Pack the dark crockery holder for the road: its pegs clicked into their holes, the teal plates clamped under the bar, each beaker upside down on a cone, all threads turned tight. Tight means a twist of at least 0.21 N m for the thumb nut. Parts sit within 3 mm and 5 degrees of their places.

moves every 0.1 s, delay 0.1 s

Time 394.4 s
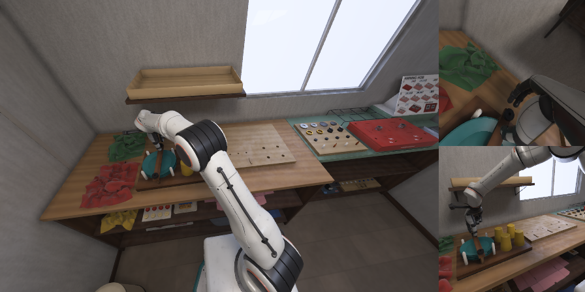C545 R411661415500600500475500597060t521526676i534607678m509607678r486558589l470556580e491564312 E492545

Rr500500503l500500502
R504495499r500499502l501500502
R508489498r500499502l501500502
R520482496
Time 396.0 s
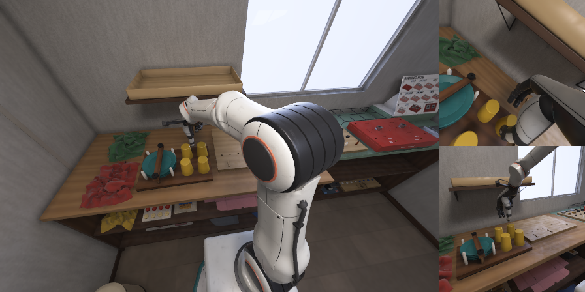C545 R466638401498600501475499597060t521526676i533607678m509607678r486557594l470556584e525538283 E492545

R534485490
R520490494
R508496498
hold
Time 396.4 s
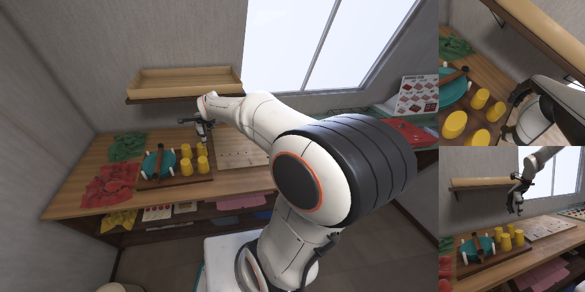C545 R481632397498600501475499597060t521526676i533607678m509607678r486557594l470556584e531536274 E492545

hold
hold
hold
hold
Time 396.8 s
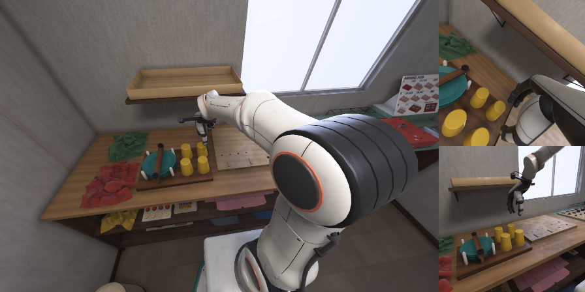C545 R481632397499600500475500597060t521526676i533607678m509607678r486557594l470556584e531536274 E492545

hold
R501499499
hold
hold
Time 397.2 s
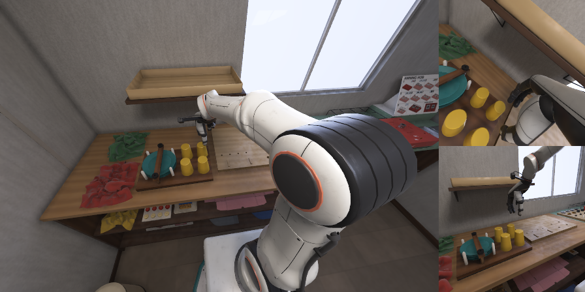C545 R481632396499600500475500597060t521526676i533607678m509607678r486557594l470556584e531536274 E492545

hold
hold
hold
hold
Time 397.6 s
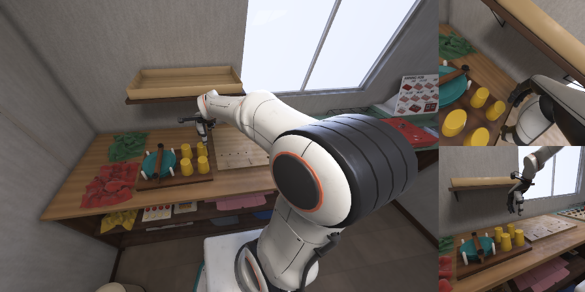C545 R481632396499600500475500597060t521526676i533607678m509607678r486557594l470556584e531536274 E492545

done
